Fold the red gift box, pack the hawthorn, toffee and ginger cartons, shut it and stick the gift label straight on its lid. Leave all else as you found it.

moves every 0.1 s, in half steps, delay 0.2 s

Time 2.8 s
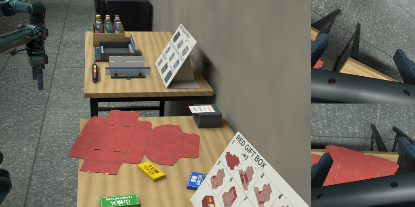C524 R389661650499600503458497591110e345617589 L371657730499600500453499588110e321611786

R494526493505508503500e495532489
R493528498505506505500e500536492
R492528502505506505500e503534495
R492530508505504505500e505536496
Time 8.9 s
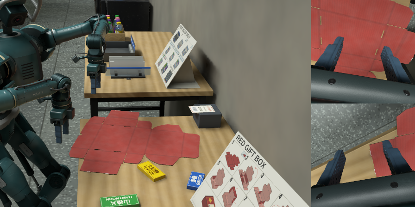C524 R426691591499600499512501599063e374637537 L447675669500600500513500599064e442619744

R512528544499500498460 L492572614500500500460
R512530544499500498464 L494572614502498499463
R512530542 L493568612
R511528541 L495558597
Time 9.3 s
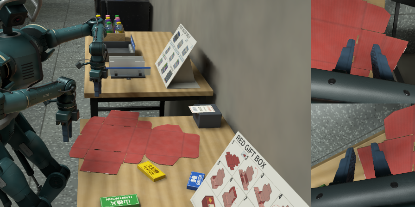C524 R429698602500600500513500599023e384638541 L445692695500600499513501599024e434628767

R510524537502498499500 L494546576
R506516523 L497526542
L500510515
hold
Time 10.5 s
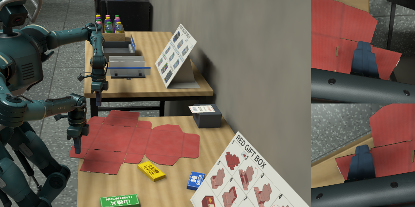C524 R437719609500600500511500599000e397645547 L444710701500600501512499599000e429637776

R500518500 L500560434
L502560462e517532458
L503550487e506522484
L501534496e502516491
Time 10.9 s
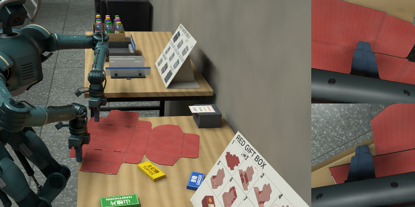C524 R438726608501600500511499599000e398649549 L444722685500600501511499599000e440644758

L500518500e499510498
hold
hold
hold
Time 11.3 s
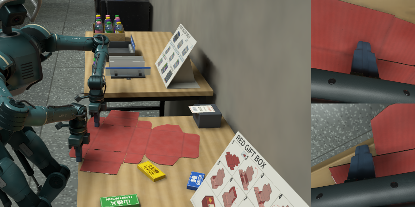C524 R438726608501600500511500599000e398649549 L444727684500600500511500599000e441647755

R504506507499500502500
R506502513
R507502519
R505498517
R504488514
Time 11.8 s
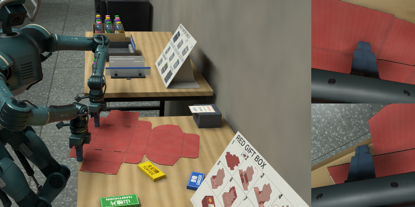C524 R438726610500600499511501599000e399649550 L444727684500600501511499599000e441647755

R502476506
R503462510
R504456515
R504456524
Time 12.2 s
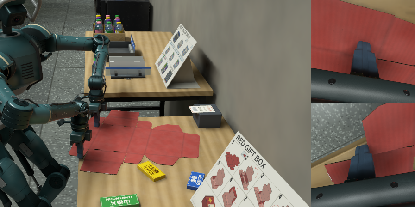C524 R438724611500600499511501599000e401649551 L444727684500600501511499599000e441647755

R506458529
R506460538
R508466543
R508474552e536484532
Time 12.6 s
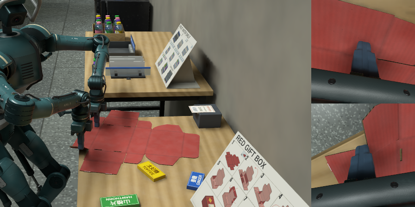C524 R439714615499600499511501599000e403645552 L444727684500600501511499599000e441647755

R509486556
R510502558
R510516558
R507522554
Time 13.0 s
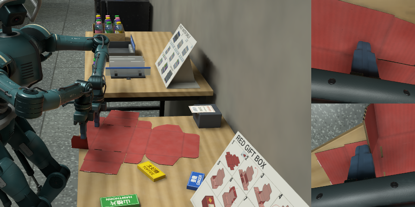C524 R440708624499600499511501599000e409642557 L444727684500600500511499599000e441647755

R506528550
R504536545
R505542540
R504546530
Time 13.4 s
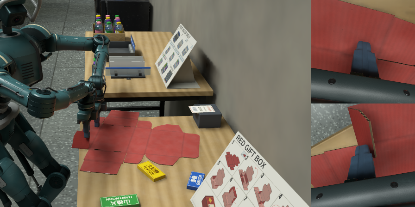C524 R441714636499600499511501599000e417646566 L444727684500600500511500599000e441647755

R504546522
R501540512
R501528504
R500516500
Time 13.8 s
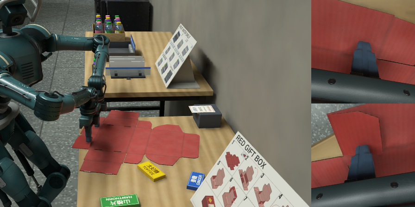C524 R442723642499600499511501599000e420651572 L444727684500600500511500599000e441647755

hold
hold
L502490514
L505468532498498501500
L510462568498498501500
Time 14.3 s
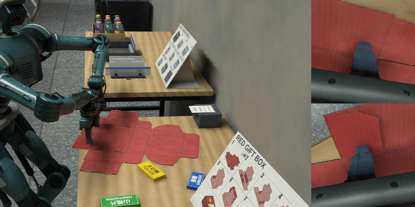C524 R442724643500600500511500599000e420653573 L444727684500600500511500599000e441647755

L511476601
L513490617e434478601
Re503496503 L512498611
L510518582
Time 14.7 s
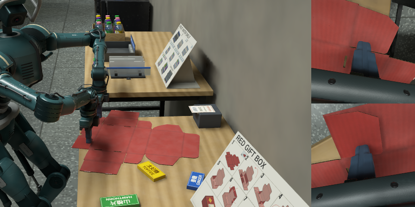C524 R442724643500600500511500599000e420653573 L446721700500600500511500599000e435644768

L507538550
L504544522
L502534506
L500518500
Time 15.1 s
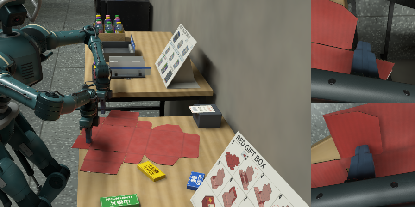C524 R442724643500600500511500599000e420651573 L448725715500600499511501599000e424643781

hold
L502502499
hold
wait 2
L498498492
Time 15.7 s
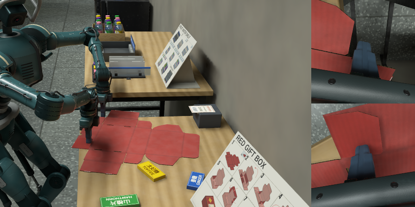C524 R442724643500600500511500599000e421651573 L448729715500600500511500599000e424645781

L495494483500502500500
L495494481
L498496486
L500488492
L500476494
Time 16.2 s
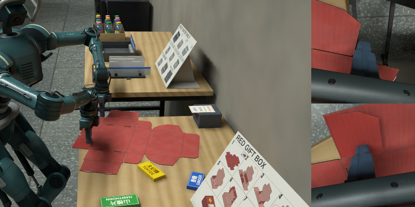C524 R442724643500600500511500599000e421651573 L447728712500600500511500599000e426645779

L499464490
L500458485
L498456478
L498458471
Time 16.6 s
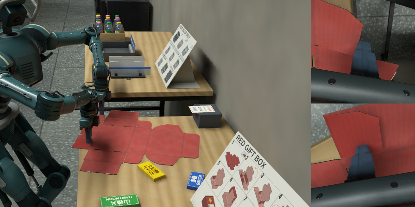C524 R442724643500600500511500599000e421651573 L447723711500600500511500599000e426643779

Re501504502 L498462463e519480478
L497468457e524478473
L497476451e528484465
L495486445e531494460
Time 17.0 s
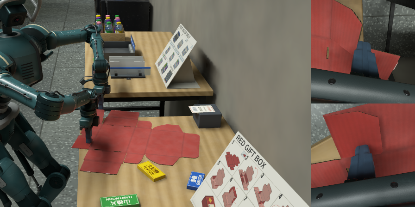C524 R442724643500600500511500599000e421651573 L446714707500600501511499599000e428639777

L497502443
L495512443
L495522445
L496530449
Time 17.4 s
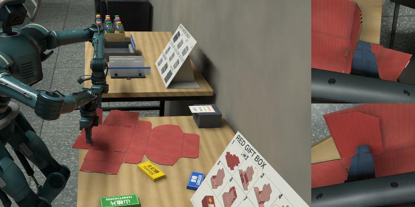C524 R442724643500600500511500599000e421651573 L445710696500600500511500599000e434637769

L498538455
L498542461
L498546469
L500546479
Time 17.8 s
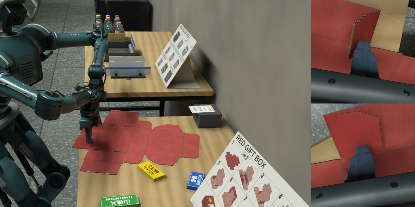C524 R442724643500600500511500599000e421651573 L444716685500600500511500599000e440641758

L501540489
L501528496e503510489
L502516499
hold
